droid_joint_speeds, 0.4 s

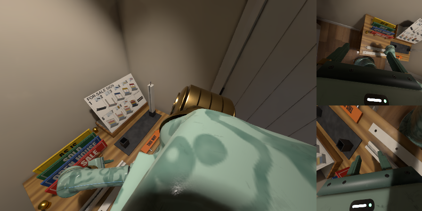R joints 16 -7 -26 84 39 -157 48, 372 -170 112, -10 -53 -84, -64 69 -35, 49. L joints 87 62 -48 129 -124 112 17, 412 221 544, 43 -31 -85, -25 -94 21, 110. Torso joints 395. Base. Head -70 43. Camera 76 -78 737, 25 -69 -68, -94 -34 0

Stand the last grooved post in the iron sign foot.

[0.39, -0.05, -0.47, -0.52, 0.36, 0.45, -0.76, 0.56, 0.00, 0.00, 0.00, 0.00, 0.00, 0.00, 0.00, 0.00, 0.000, 0.000, 0.000, 0.000, 0.00, 0.00]
